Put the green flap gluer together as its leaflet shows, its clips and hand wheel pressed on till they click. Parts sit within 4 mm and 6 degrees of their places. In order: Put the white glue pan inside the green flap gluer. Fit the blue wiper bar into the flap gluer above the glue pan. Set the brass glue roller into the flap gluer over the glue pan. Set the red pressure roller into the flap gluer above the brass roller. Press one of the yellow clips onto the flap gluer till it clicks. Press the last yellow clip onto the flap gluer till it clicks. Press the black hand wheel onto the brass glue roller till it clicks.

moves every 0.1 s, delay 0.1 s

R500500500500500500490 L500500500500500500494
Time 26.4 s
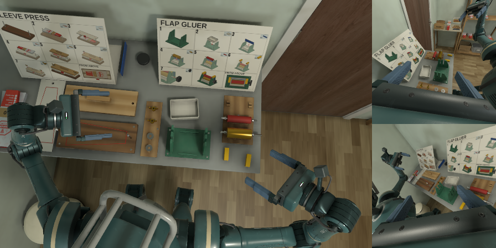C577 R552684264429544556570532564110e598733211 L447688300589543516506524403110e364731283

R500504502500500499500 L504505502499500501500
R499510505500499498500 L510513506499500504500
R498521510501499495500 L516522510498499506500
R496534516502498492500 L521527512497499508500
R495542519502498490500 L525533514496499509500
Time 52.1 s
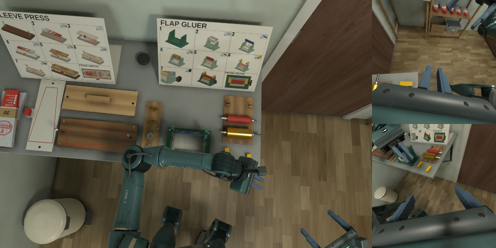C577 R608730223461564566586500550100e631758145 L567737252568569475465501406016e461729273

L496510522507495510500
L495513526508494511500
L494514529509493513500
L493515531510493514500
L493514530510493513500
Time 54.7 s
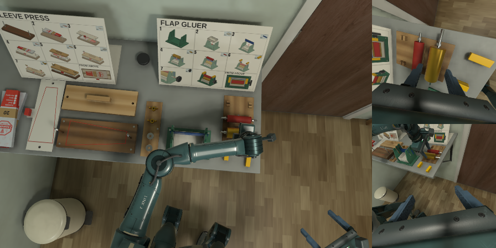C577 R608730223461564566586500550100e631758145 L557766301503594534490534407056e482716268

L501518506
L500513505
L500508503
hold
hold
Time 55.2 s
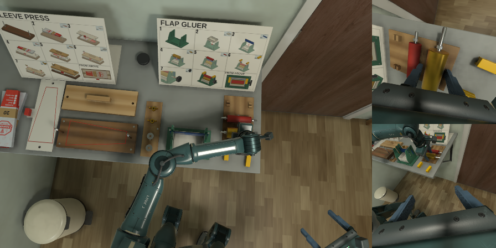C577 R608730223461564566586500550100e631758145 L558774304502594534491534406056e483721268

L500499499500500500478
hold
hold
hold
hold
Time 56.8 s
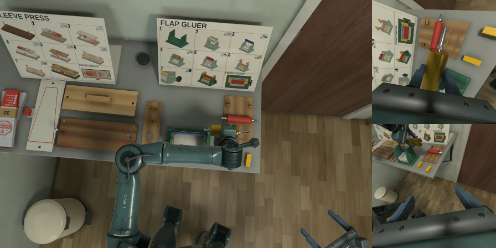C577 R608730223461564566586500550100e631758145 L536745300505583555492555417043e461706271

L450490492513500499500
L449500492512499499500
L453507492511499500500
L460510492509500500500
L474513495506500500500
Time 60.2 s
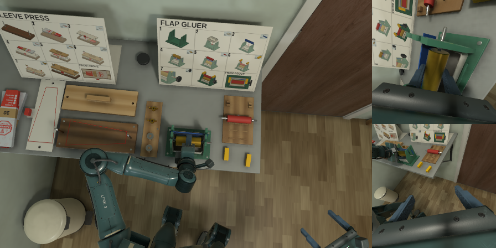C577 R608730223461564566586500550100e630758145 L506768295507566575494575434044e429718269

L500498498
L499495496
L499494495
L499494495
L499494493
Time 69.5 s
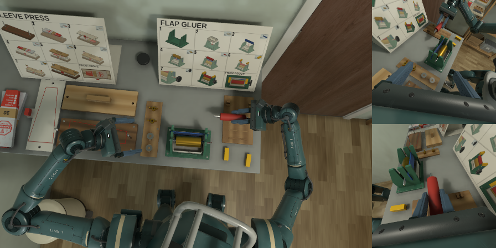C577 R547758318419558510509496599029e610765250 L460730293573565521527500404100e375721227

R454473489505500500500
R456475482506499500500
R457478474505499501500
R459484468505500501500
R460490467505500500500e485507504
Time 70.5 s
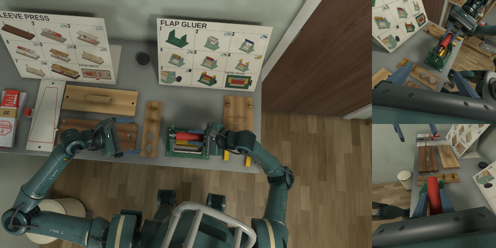C577 R505745296420556519509480598029e595768258 L460730293573565521527500404100e375720227

hold
hold
R501500500
hold
R500500500
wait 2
R500506500500501499500
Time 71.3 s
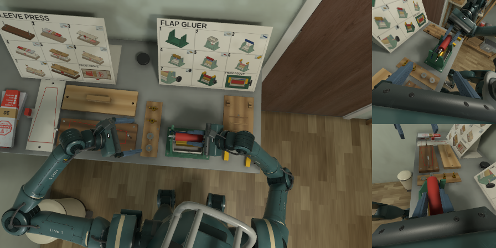C577 R505747296419556518508479598029e595769257 L460730293573565521527500404100e375720227

R500513499
R500514499
R500511500
R499511500
R499514500
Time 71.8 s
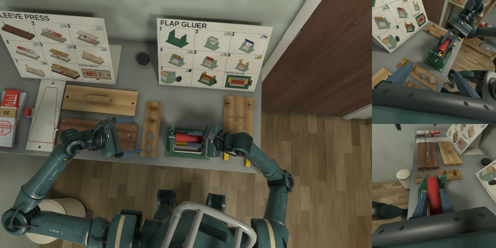C577 R505753296420557519509479597029e596772254 L460730293573565521527500404100e375720227

R500513500
R501509500
R500504500
R500501500
hold
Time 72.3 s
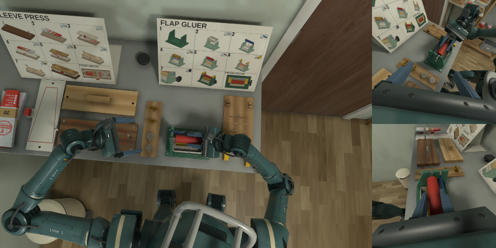C577 R505758296420557519509479597029e596774251 L460730293573565521527500404100e375720227

hold
R500500500500500500510
R500500500500500500507
hold
hold
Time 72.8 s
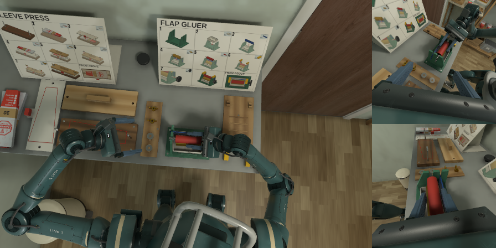C577 R505758296420557519509479597036e596774251 L460730293573565521527500404100e375720227

hold
hold
R502494499
R505487499
R512481497499500500500
R520479495498500500534
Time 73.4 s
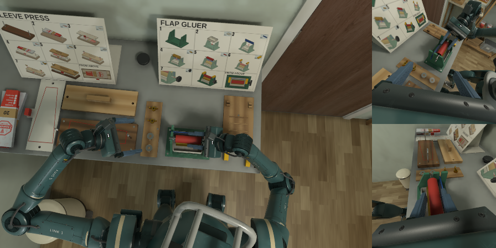C577 R506755295420557519509479597036e597773252 L460730293573565521527500404100e375720227

R532487492496500500500e518496492
R541498489494500501500
R545507487493500501500
R547512487493501501500
R546515487493501501500
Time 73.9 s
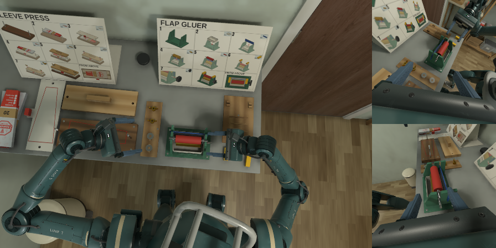C577 R526752290419557514509489599069e608771245 L460730293574565521527500404100e375721227

R543518488493500501500
R536521490494500501500
R528522492495500500500
R515519495e504505481
R504515498
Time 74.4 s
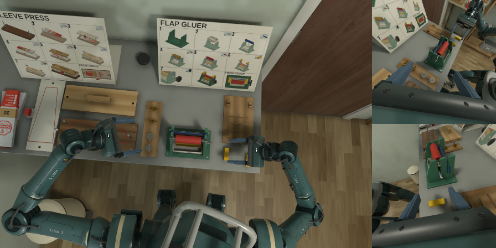C577 R546762284419557509510499599070e621771226 L460730293573565521527500404100e375721227

R499509500
hold
hold
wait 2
R498507500
R496513500499501500500
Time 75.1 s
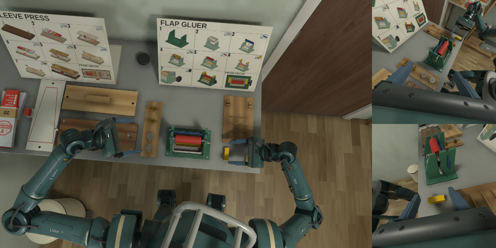C577 R546765284419558509510500599070e620773223 L460730293573565521527500404100e375721227

R495518500
R495520500500501499500
R495518500
R496513500
R498507500
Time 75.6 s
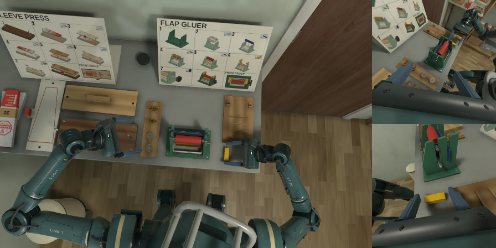C577 R543774284419559509511500599070e619776220 L460730293573565521527500404100e375721227

hold
R500500500
R500500500500500500470
hold
hold
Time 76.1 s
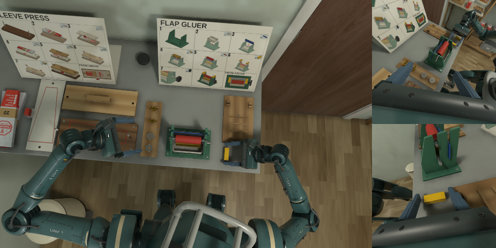C577 R543776284419558509511500599064e618777219 L460730293573565521527500404100e375721227

hold
hold
hold
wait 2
R500493500
R500485501
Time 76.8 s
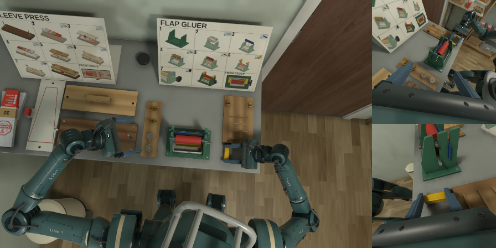C577 R543775284419558509511500599051e618777219 L460730293573565521527500404100e375721227

R497475504
R493467507
R487463513500499501500
R482461518e484490545
R479461520500498501500
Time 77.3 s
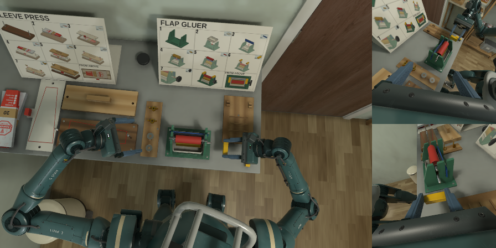C577 R539759288419558509511500599051e618773231 L460730293573565521527500404100e375721227

R480463520
R484471516 L500500500
R488481512500500500500
R493495507
R497504503
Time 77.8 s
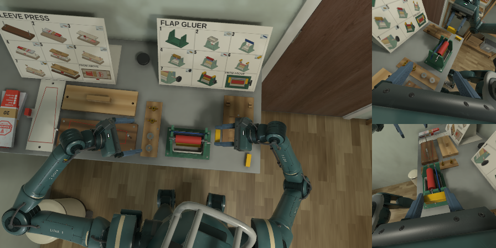C577 R530744297419558507509501600051e609765251 L460730293573565521527500404100e375721227

R499505501
hold
R500501500
R500501500
hold
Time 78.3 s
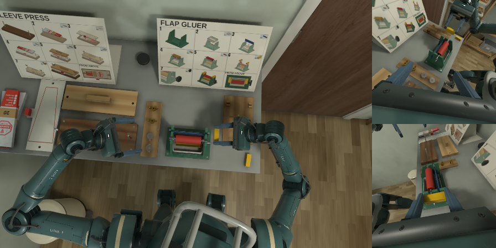C577 R529746298419558507509500600051e608766251 L460730293573565521527500404100e375721227

hold
R495501500
R490502500
R483503500
R480505501501499499500
R484506501
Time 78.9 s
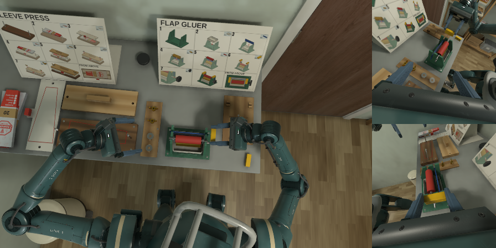C577 R525747298419558507509500600051e606766252 L460730293573565521527500404100e375721227

R491507501
R497506500
R499505500
R499503500
R498501500
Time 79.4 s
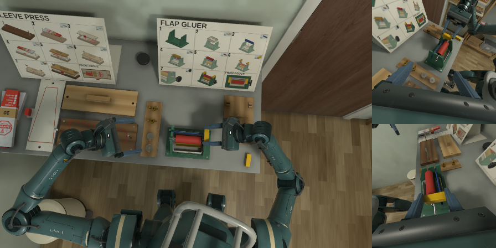C577 R521750298419558507508500600051e604767253 L460730293573565521527500404100e375721227

R498500500
R497500500
R498501500500500500500
R498503500
R499504500
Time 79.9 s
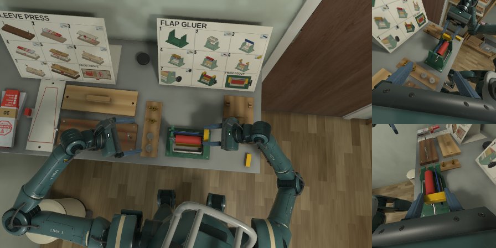C577 R520750298420559508509499600051e603767253 L460730293573565521527500404100e375721227

R500505500
hold
R500503500
hold
hold
R500504500
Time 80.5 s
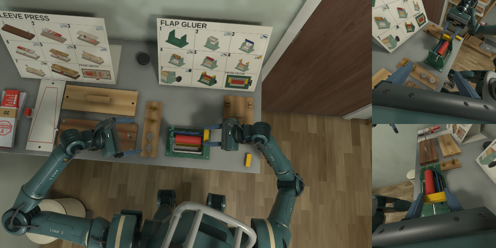C577 R520751298419558508509499600051e604768252 L460730293573565521527500404100e375721227

R500507500
R500509500
R500511500
R500514501
R500516501498500498500
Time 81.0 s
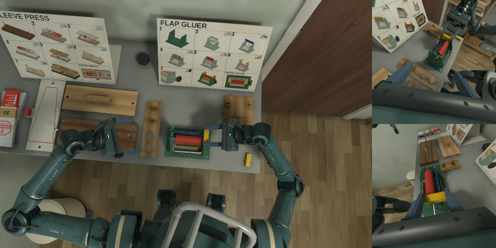C577 R520751298418557508509499600051e604769251 L460730293573565521527500404100e375721227

R499518501
R499520500
R499523500e497509493
R500501502499500499500e500499501 L500501502
R500501502499500499500
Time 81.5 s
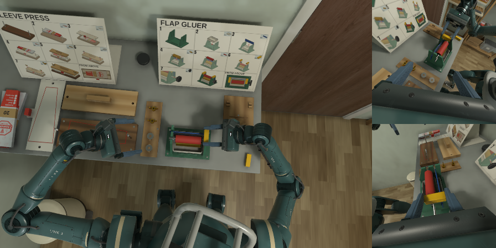C577 R520751298417555508509498600051e604770250 L460730292573565521527500404100e375720227

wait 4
R500499502
hold
R500498502
R500497502
hold
hold
R500498502
R500500502499500500510
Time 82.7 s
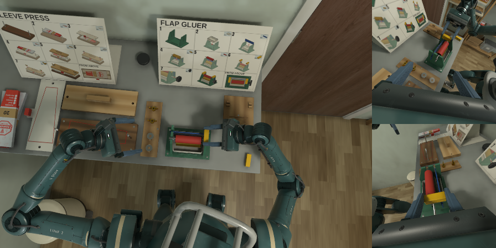C577 R520752298417556508509499600051e604769251 L460730293573565521527500404100e375721227

R500500502499500500509
hold
hold
hold
hold
R502495499
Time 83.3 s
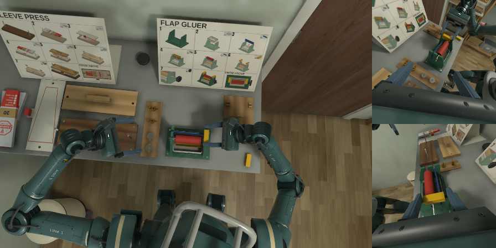C577 R520751298417556508509500600060e604769251 L460730293573565521527500404100e375721227

R505488499
R512482497
R519482494500501500510
R528493489500502499500
R535507485500502499500
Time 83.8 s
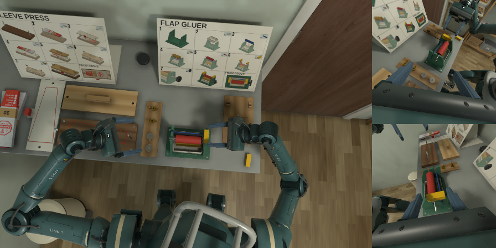C577 R525745297417556508510500600065e607766251 L460730293573565521527500404100e375721227

R540514482500503500500
R542517481500503500500e527507455
R543518480500503499500e525505452
R542517480499503499500e523501451
R542517480499503499500e520499449
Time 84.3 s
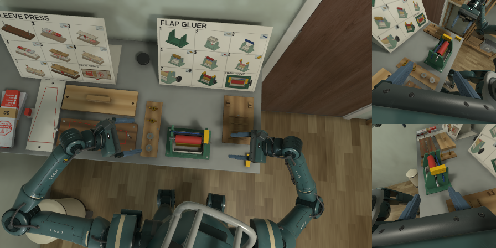C577 R547751287419557513515499599070e622768230 L460730293574565521527500404100e375721227

R542518481500503500500e513499451
R536519483500502500500e506502457
R527519486499502499500
R514517493
R504515498
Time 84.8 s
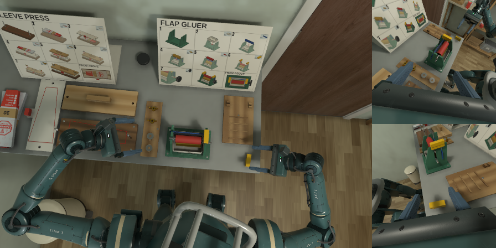C577 R567760278420557517520500598070e628768206 L460730293574565521527500404100e375721227

R500510500500500500500
hold
hold
hold
hold
R498507501
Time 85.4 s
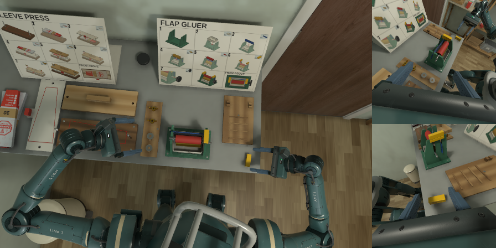C577 R568765277420557517520500598070e627770203 L460730293573565521527500404100e375721227

R496514501
R495518501
R494520501
R495519501
R496514501
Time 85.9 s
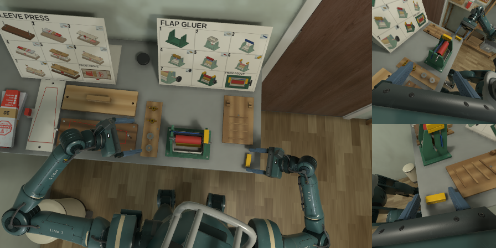C577 R565773277420557517520500598070e625773201 L460730293573565521527500404100e375721227

hold
R499502500500499500500
hold
R500500500500500500470
hold
